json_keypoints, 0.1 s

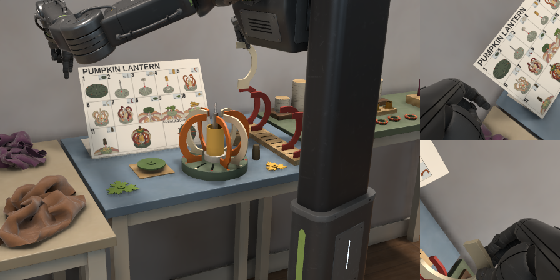R 519 -303 1121, -7 -33 -94, 97 -23 1, 2, tips 13 32 105, 20 47 105, 6 46 106, -9 35 47, -18 35 43. L 574 334 1111, 0 0 -100, -82 57 0, 45, tips 13 0 104, 13 -79 105, 6 -37 62, -8 -34 55, -18 -32 50. Base. Camera -823 1020 1472, 71 -61 -35, -65 -76 1
{"right": {"points": [527.5, -263.4, 1233.9, 508.3, -300.3, 1120.8, 529.3, -305.3, 1120.9], "thumb": [12.8, 32.2, 104.6], "index": [20.1, 46.6, 105.3], "middle": [6.2, 46.1, 105.7], "ring": [-8.7, 35.1, 47.5], "little": [-18.1, 35.0, 42.9]}, "left": {"points": [573.9, 334.2, 1230.7, 547.2, 352.6, 1110.6, 600.8, 315.2, 1110.8], "thumb": [13.0, 0.4, 104.4], "index": [12.6, -78.6, 105.5], "middle": [5.6, -36.6, 62.5], "ring": [-8.0, -33.7, 55.3], "little": [-17.7, -32.4, 49.6]}, "base": [0.0, 0.0, 0.000]}

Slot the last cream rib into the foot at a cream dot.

{"right": {"points": [520.9, -240.2, 1256.5, 507.2, -279.3, 1143.4, 527.1, -281.0, 1143.4], "thumb": [13.7, 44.4, 100.5], "index": [18.9, 41.1, 103.4], "middle": [5.2, 39.3, 102.5], "ring": [-8.9, 35.3, 47.4], "little": [-17.7, 35.0, 42.7]}, "left": {"points": [573.6, 333.9, 1230.8, 546.9, 352.4, 1110.7, 600.7, 314.7, 1110.9], "thumb": [13.0, 0.3, 104.5], "index": [12.6, -78.5, 105.4], "middle": [5.6, -36.6, 62.6], "ring": [-8.0, -33.6, 55.4], "little": [-17.3, -32.5, 48.8]}, "base": [-0.1, 0.0, 0.000]}
